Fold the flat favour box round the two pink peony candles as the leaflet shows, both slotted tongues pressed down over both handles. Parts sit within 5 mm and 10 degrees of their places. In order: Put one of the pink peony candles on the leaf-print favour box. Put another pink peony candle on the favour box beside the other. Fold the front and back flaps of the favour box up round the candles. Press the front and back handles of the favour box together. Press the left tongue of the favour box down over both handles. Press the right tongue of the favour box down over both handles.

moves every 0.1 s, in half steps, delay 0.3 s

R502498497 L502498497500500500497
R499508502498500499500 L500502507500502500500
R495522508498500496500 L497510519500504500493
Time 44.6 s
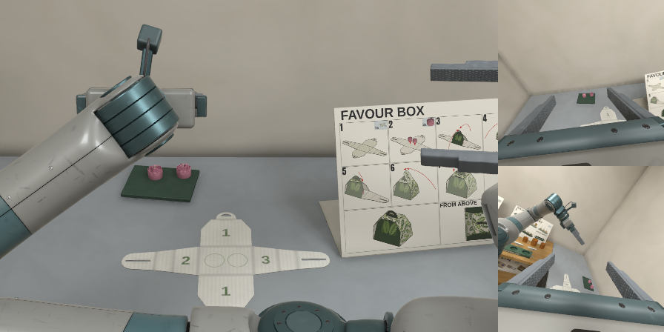C534 R558596428406515531523459588128e680641433 L464607457489540591599505510128e409627364

R484546521493500493500 L491524547497510501500
R476572534489500488500 L485540576496514500492
R469594544485502486500 L480554599493520500500
R466606549484502485500 L477562611493522500493
R463610550484502485500 L476564613493524500500
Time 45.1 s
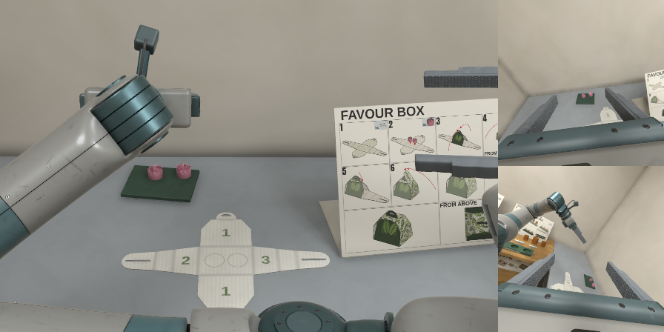C534 R557600430407518531522461589128e680643433 L463610462492541591600505507110e409627362

R463610550485500483500 L476566613496522500493
R463608550485502483500 L477570611496522500500
R464608548485502483500 L477572606496520500494
R464608548485502483500 L479576600494520501500
R466610549483502482500 L481580597494520501495
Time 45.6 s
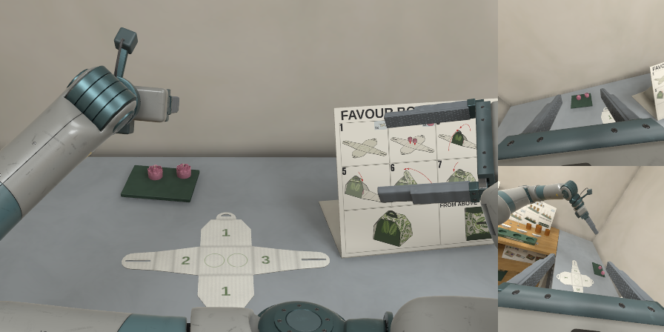C534 R548625442410533528519470594128e674656434 L457625488507547588599504489096e409628364

R466608549483502482500 L481582592496518500500
R466608549483502482500 L482586588496518500495
R466608549485502483500 L482590581496516500500
R466608549485500483500 L484594577496514500495
R466608549484502485500 L486596574497514501500
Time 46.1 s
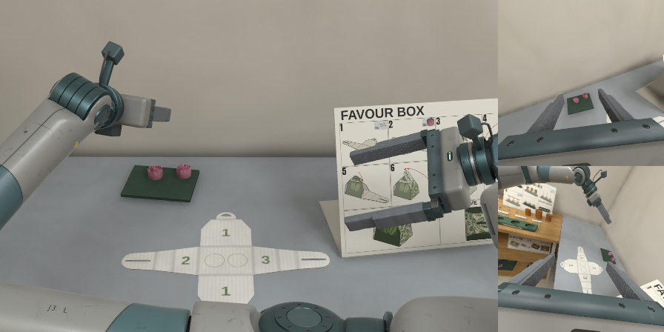C534 R541646452415546525517479596128e669663435 L453640506519550584597504476080e409629373

R466608549484502485500 L484596573497514501495
R466608549485502483500 L485598571497514501500
R466608549485502483500 L485596571496514500495
R464606548485502483500 L485596571496514500500
R467606548485502483500 L484596570494514501495
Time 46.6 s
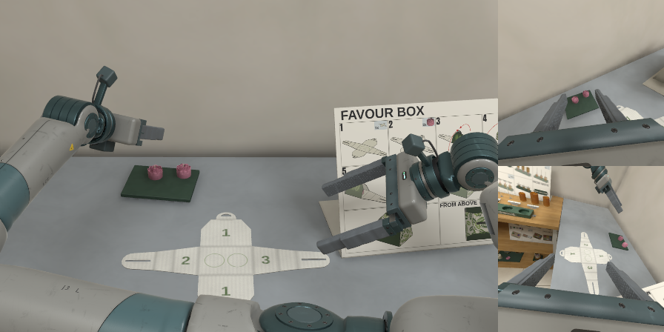C534 R534669463421558519515489598128e661670435 L450660523528553580594502465070e411634385

R472586539487502487500 L484596570496512502500
R483558527492502490500 L484596570496512502500e542546591
R490532515494502494500 L489578557497510501500e540542575
R495520508 L494552539
R497514505498500496500 L496530521499504502500
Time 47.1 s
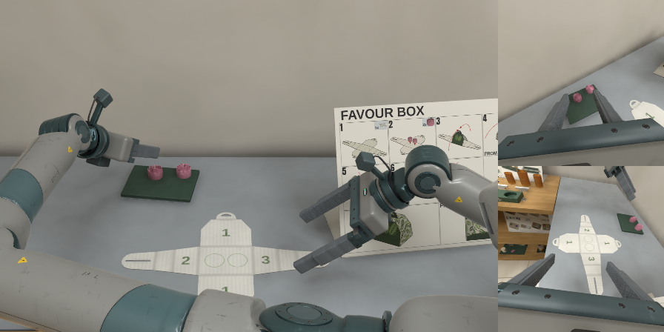C534 R526690473428568512515498599128e650674436 L446681538537556574590501455060e416642401

R499510502 L497518512
L496512510500502500500
R500500500 L500508507
hold
hold
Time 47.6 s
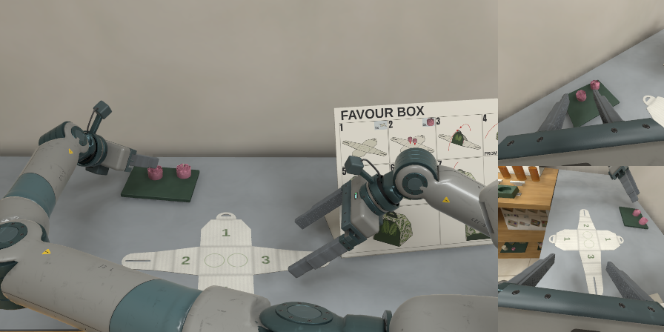C534 R525695475430571511515500599128e646674436 L444692546540557572587500451060e422649412

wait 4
R503496495 L502494497
L503494495
hold
hold
hold
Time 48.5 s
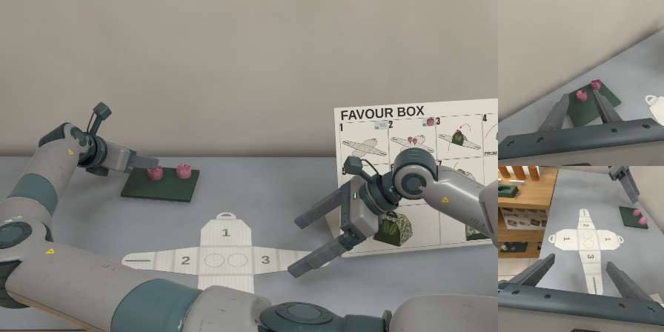C534 R525695476430571511515500599128e646674436 L444693547540557572587500451060e423649413

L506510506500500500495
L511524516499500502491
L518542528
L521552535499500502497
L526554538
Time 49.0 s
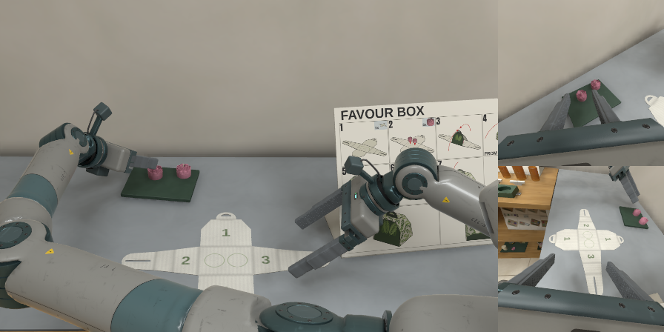C534 R525695475430571511515500599128e647674436 L444693547540557571587500451051e423649413

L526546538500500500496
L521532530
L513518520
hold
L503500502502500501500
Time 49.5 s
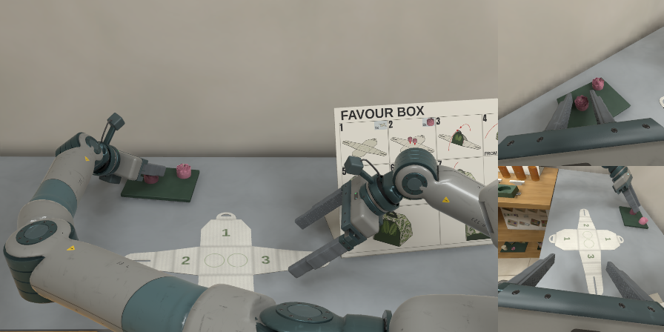C534 R525695475430571511515500599128e647674436 L449704555541558571587500450044e429655421

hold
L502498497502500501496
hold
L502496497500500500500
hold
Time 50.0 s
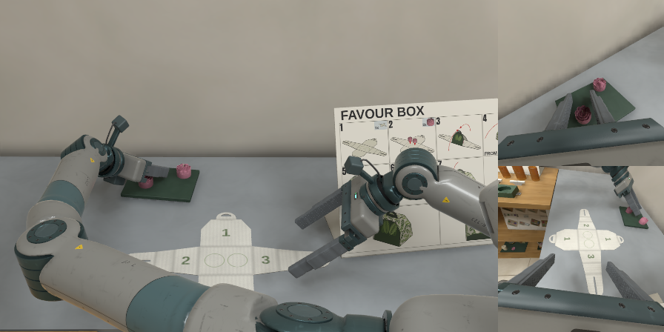C534 R525695475430571511515500599128e646674436 L450706557540558571587500450042e432657424

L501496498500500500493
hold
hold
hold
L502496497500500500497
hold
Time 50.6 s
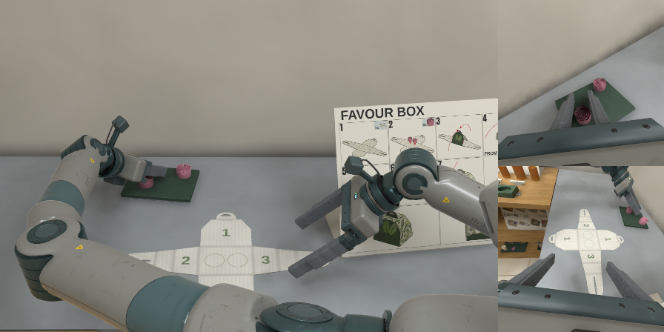C534 R525695475430571511515500599128e647674436 L450706557540558571587500450033e432657424

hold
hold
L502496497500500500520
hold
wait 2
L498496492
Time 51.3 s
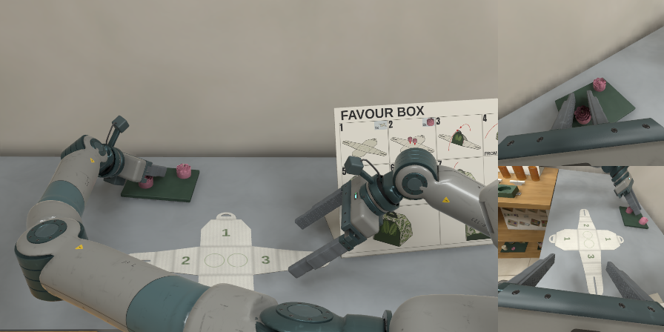C534 R525695475430571511515500599128e646674436 L450706557540558571587500450031e432657424

L491494480
L484494469
L478494460500500500497
L480494461
L483496468500500500497
L491498477
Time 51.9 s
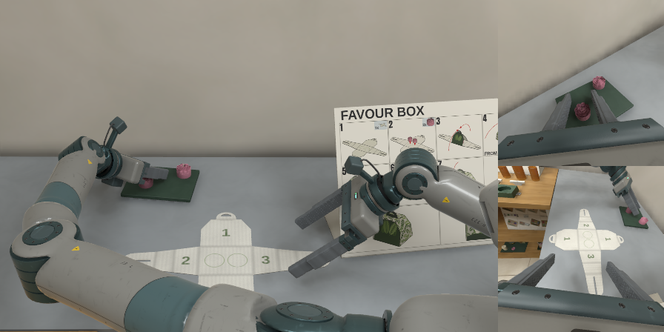C534 R525695475430571511515500599128e646674436 L448706554540558571587500451050e429656420

L496498488
hold
hold
L500496496500500500496
L502496497
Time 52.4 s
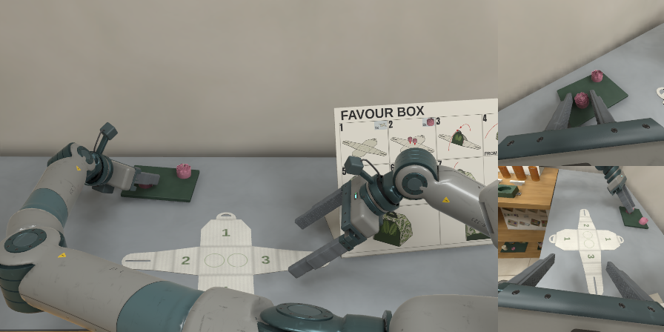C534 R525695475430571511515500599128e647674436 L445706549540558571587500451044e426655417

L502496497500500500493
hold
hold
hold
L501496498502500501496
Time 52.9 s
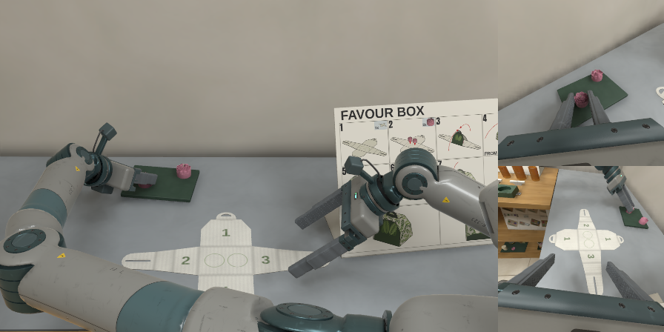C534 R525695475430571511515500599128e647674436 L445706549540558571587500451033e426655416

hold
hold
L502496497500500500500
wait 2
L501478498
L502460497
L509442489500502500500
L522438476500504500500
L546448451500508500500
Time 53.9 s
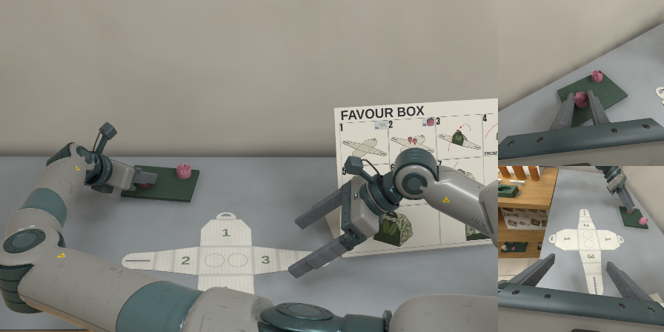C534 R525695475430571511515500599128e647674436 L445705549540558571587500451033e426655416

L567464424500512500500
L586480403500516500500
L596492391501518498500
L601498387498518499500
L604500386498520499500
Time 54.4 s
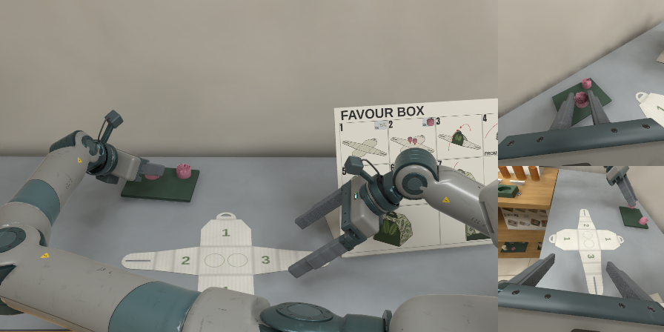C534 R525695475430571511515500599128e647674436 L452695541543558569585501447033e421649410

L605498384498520499500
L603500383500520500500
L603498383501520498500
L603500383498520499500
L605500384498520499500
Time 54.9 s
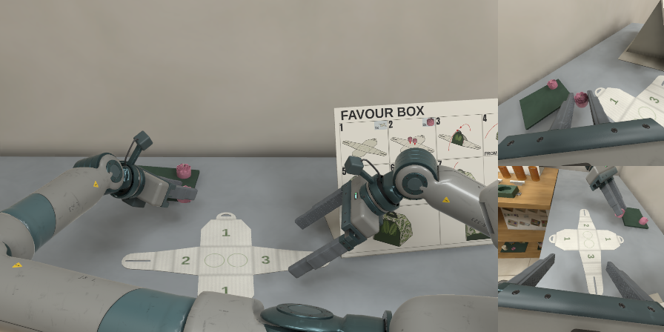C534 R525695475430571511515500599128e647674436 L473695518551558564578501437033e414642396

L602502389498518499500
L585514405498516499500
L565528428500512500500
L541540455
L521542478500504500500
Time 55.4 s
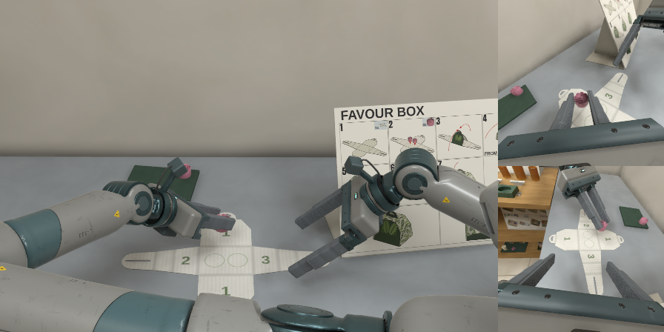C534 R525695475430571511515500599128e646674436 L493695495559558557569501428033e411636386

L508532491
L502518497
hold
L502502497500500500500
hold
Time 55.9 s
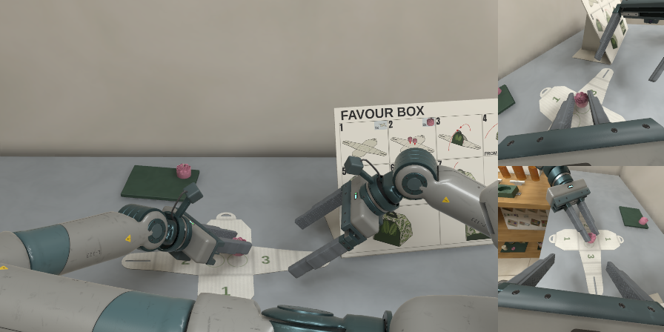C534 R525695475430571511515500599128e646674436 L499703488561558554566500425033e411636386

hold
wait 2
L502506497
L504514498
L503522499
L503524499
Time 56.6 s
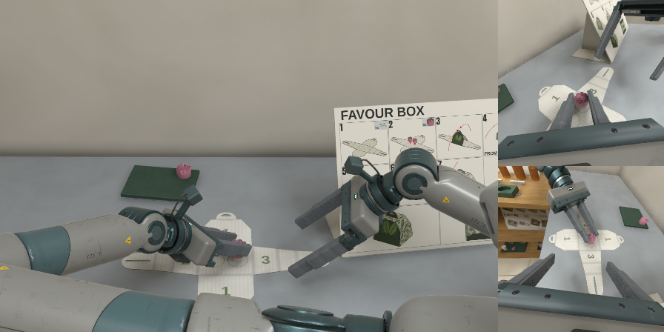C534 R525695475430571511515500599128e646674436 L499704488561558554566500425033e411636386

L501520498
L501514498
hold
L501502498500500500510
L501502498500500500507
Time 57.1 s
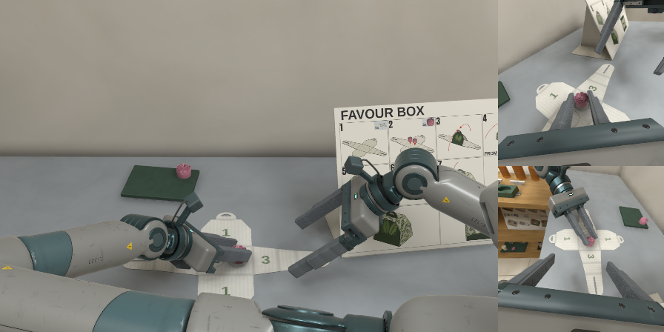C534 R525695475430571511515500599128e646674436 L499708488561558554566500425033e412638387

R501498498
hold
L502496497500500500510
hold
hold
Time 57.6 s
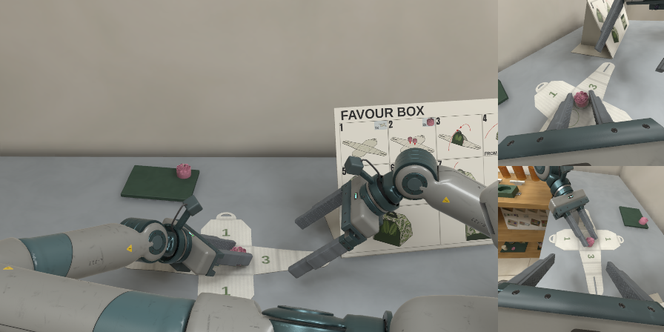C534 R525695475430571511515500599128e646674436 L499709488562558554566500425040e412638388

hold
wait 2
L497484493
L490470486502500501503
L481452478
L473442476e489470457
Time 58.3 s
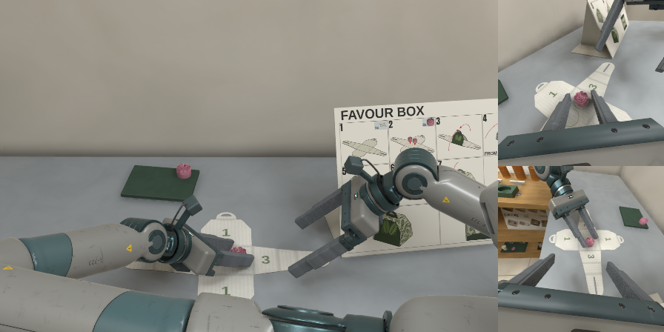C534 R525695475430571511515500599128e646674436 L499709488562558554566499425050e412638387

L466440486500498500500
L462446507500496500500
L458460540500492500500
L453472570500488500503
L449482595500486500500
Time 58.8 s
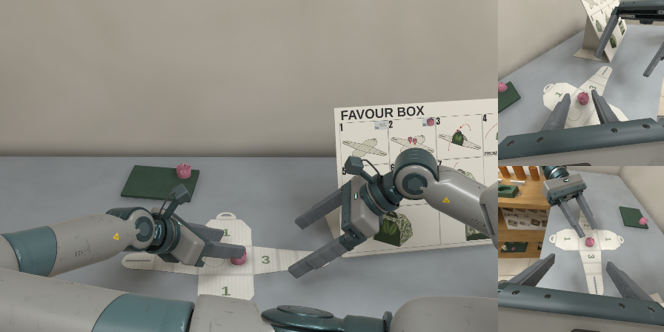C534 R525694475430571511515500599128e646674437 L494700485561557555566500425053e410632381

L445488612500484500500
L443490618500482500500
L441492622500480500500
L441492622502480501500
L441492622502480501500
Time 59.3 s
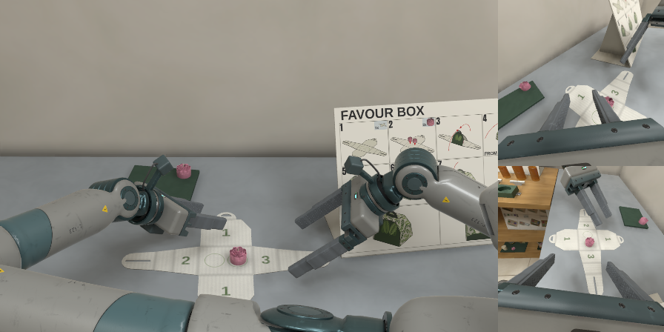C534 R525695475430571511515500599128e646674437 L483695502556558559572500431056e411635385

L443492623502480501500
L441492622502480501500e537538583
L442492620502480501500e542534586
L444492614502482501503e544528583
L456494591502484501500
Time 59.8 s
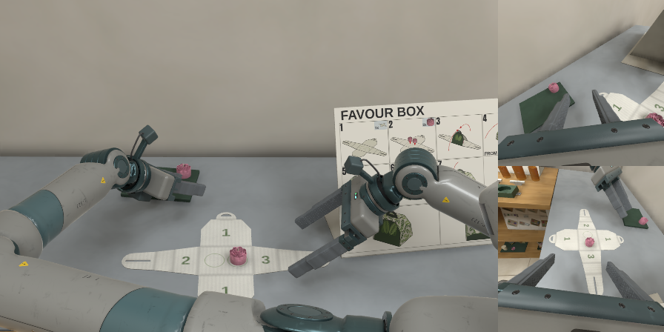C534 R525695475430571511515500599128e646674437 L470694530548557566581499442056e417646403

L469494563
L482496536502492501500
L491494518
hold
L499496502
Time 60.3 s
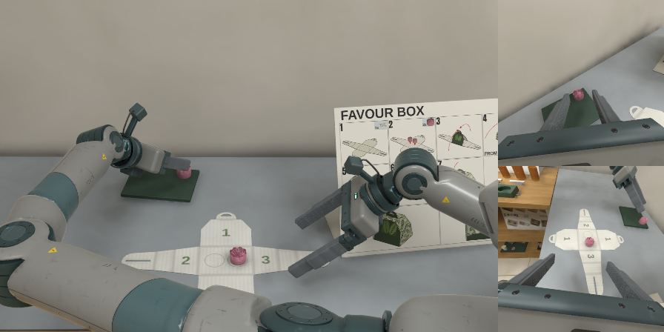C534 R525695476430571511515500599128e646674437 L462693547542557570586499449056e423650414

hold
hold
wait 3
L507510504499500502496
L512526515499500502492
L517544525
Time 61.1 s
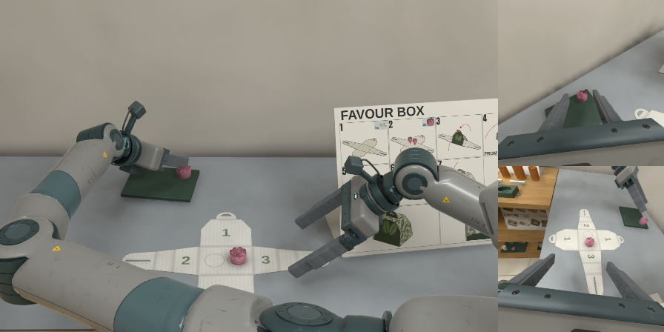C534 R525695475430571511515500599128e646674437 L461693549541557571587500451059e424650416

L522552533500500500497
L524552537
L524546537500500500496
L519532529
L513518520
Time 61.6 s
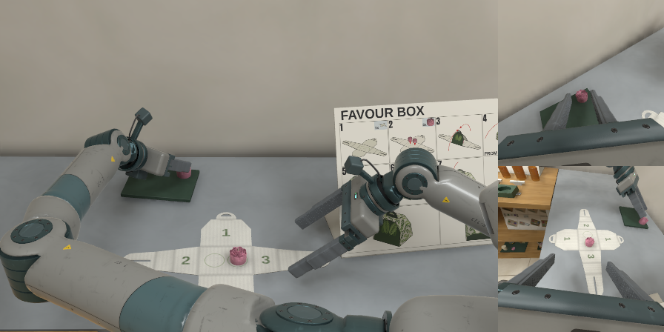C534 R525695475430571511515500599128e646674437 L463700554541558571587500450048e428653420

hold
L503500502
hold
L504498498502498501496
hold
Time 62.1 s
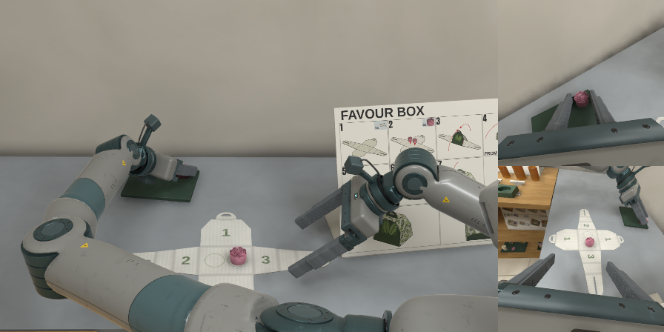C534 R525695475430571511515500599128e646674437 L466707559541558571587500450044e433658426

hold
hold
hold
L501496498500500500493
hold
L502496497500500500496
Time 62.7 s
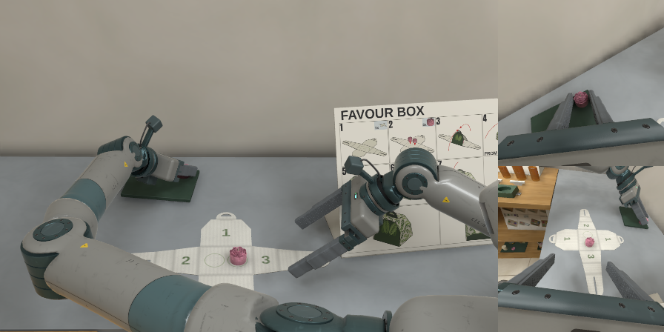C534 R525695475430571511515500599128e646674437 L466707559540557572587500451040e433658426

L502496497
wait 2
L501480498
L502462497
L505444489500502500500
L509438475500504500500
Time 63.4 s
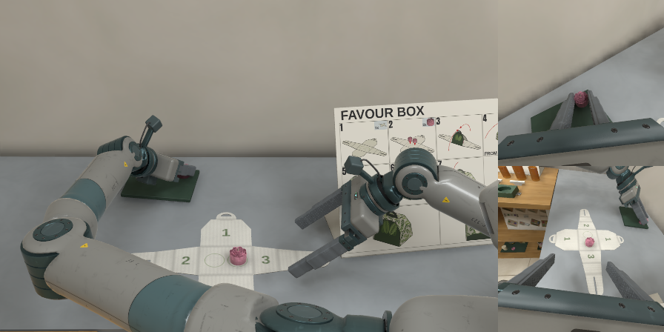C534 R525695475430571511515500599128e646674437 L466707559540557571587500451033e433658426

L517446447500508500500
L527462417500512500500
L534480391500514500500
L539490373500518500500
L544494364500520500500
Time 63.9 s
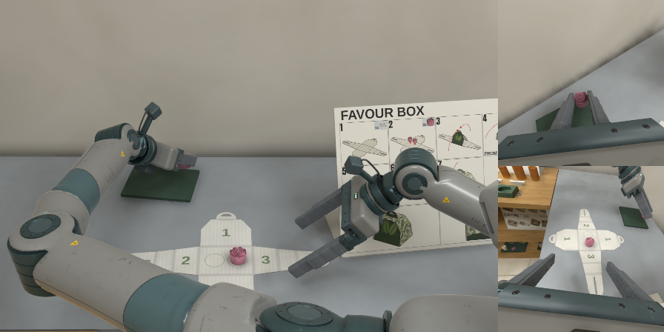C534 R525695475430571511515500599128e646674437 L468697554541558571586500449033e430654423

L546498361498520499500
L546498361498520499500
L544498360498520499500
L543498362498520499500
L543498362498520499500
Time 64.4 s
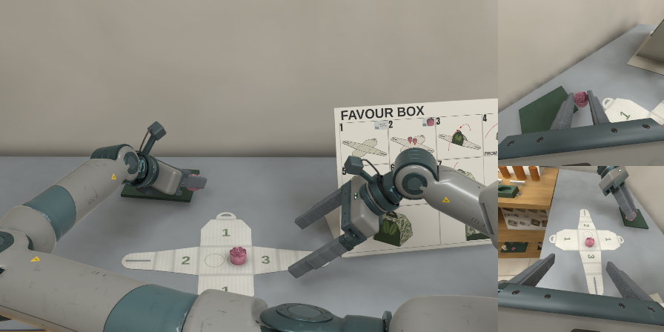C534 R525694475430571511515500599128e646674437 L476695529549558566580501440033e418647405

L545500363498520499500
L542504368498520499500
L534516391500516500500
L526532419500512500500
L516540453
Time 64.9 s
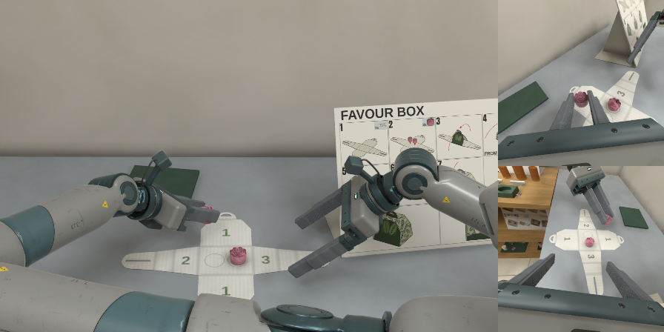C534 R525694475430571511515500599128e646674437 L485696498558558558570501429033e411634384

L510542478
L503530492
L502516497
hold
L502500497
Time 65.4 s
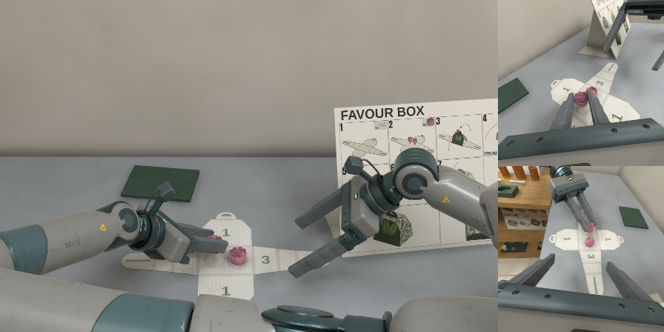C534 R525695475430571511515500599128e646674437 L488703488561558554566500425033e410632381

hold
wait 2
L501506498
L501514498
L501522498
L501524498
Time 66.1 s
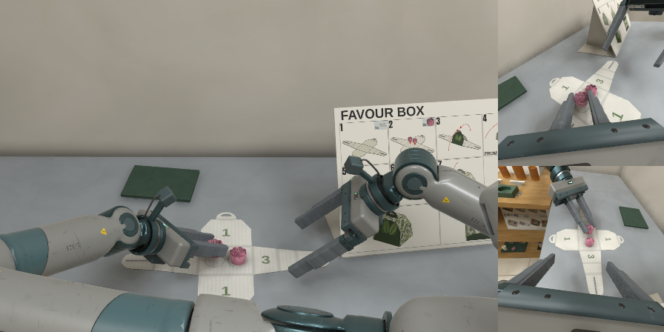C534 R525695475430571511515500599128e646674437 L488704487561558554566500425033e410632381

L501520498
L501514498
hold
L501502498500500500510
L501498498500500500507
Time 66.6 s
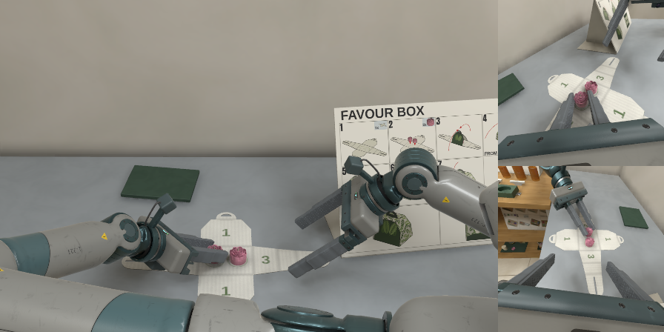C534 R525695475430571511515500599128e646674437 L488709488561558554566500425033e410634382

hold
hold
L502496497500500500510
hold
hold
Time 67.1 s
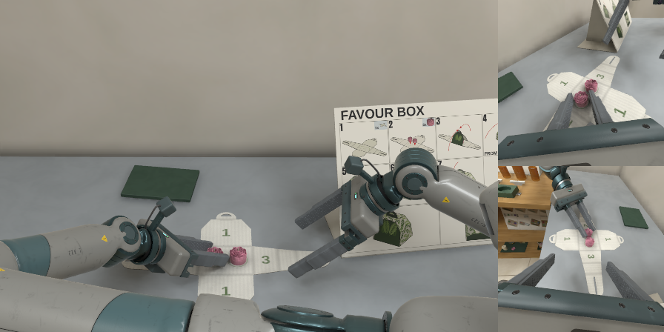C534 R525695475430571511515500599128e646674437 L488710488561558554566500425040e411634383

L503498499
hold
hold
hold
L494482491
L485466483500500500504
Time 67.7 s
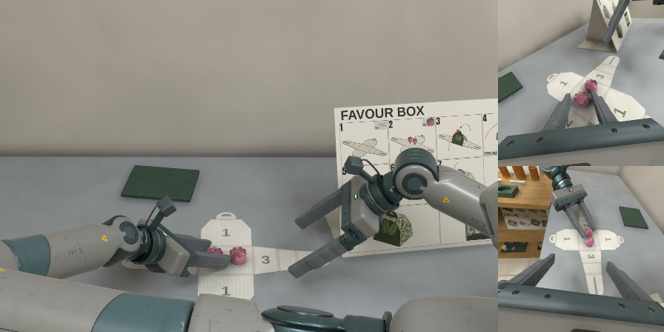C534 R525695475430571511515500599128e646674437 L488710488561558554566500425050e411634383

L476446475e493476460
L474438469499498502507
L478440472495494504500
L485450476490488505507
L496468481484480506500
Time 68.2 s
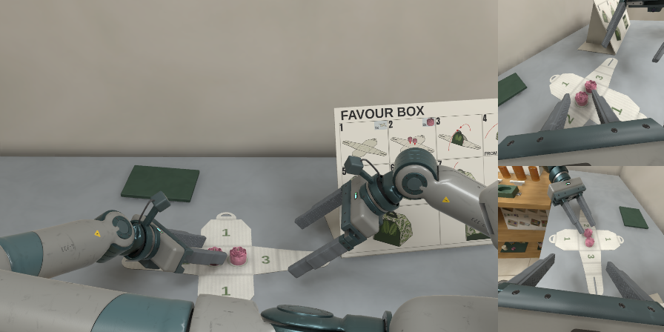C534 R525694475430571511515500599128e646674436 L484703485561558554567500425058e410630377

L504478486479474508508
L512488489475472510500
L515492491474468512500
L517496492474466512508
L516496494473462513500
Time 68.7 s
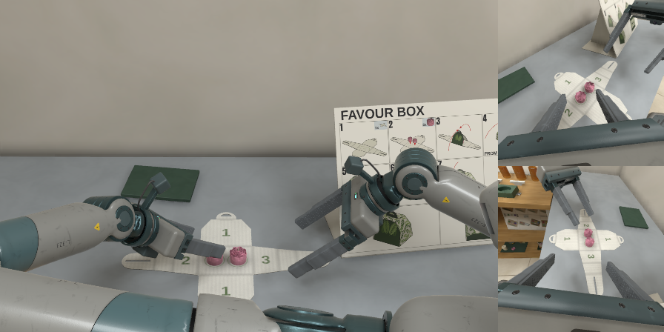C534 R525695475430571511515500599128e646674436 L483697481552566555575496434073e410624373

L516494494471462512508
L517494492470460514500
L518494490470460514508
L519494489470462514500
L519494486470462514508
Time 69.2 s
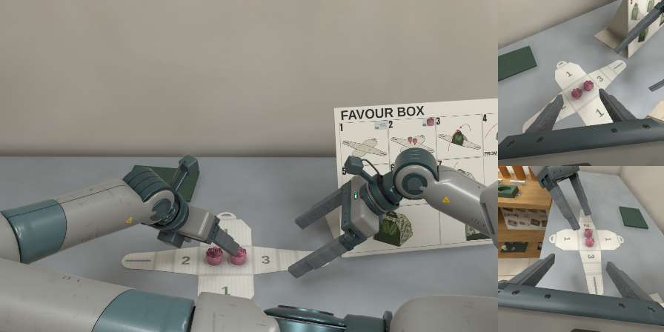C534 R525695475430571511515500599128e646674436 L486696479533580550589492455089e410627380

L519494486470462514500
L520496484470462514507
L520500484470464514500
L517512485474470512500
L515530488480478509500
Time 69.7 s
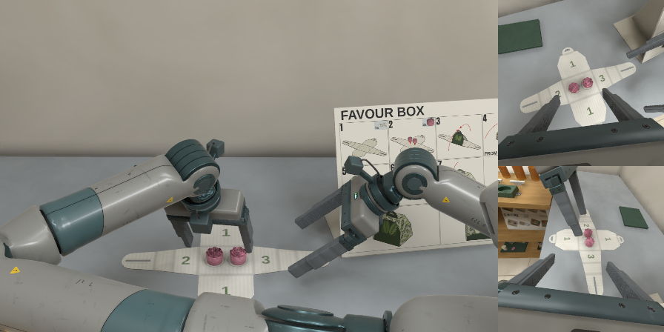C534 R525695475430571511515500599128e646674436 L490695477510593536599495486112e417646402

L508544491488488507500
L506548494495494504500
L503540495
L502526497
L501512498
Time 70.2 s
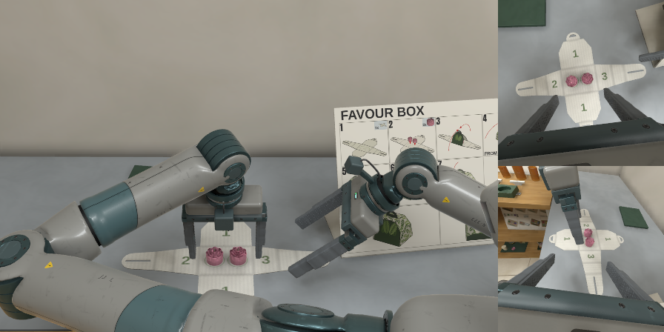C534 R525695475430571511515500599128e646674437 L492700476500597525600500502112e424654413

L501504498
hold
hold
hold
L502512497
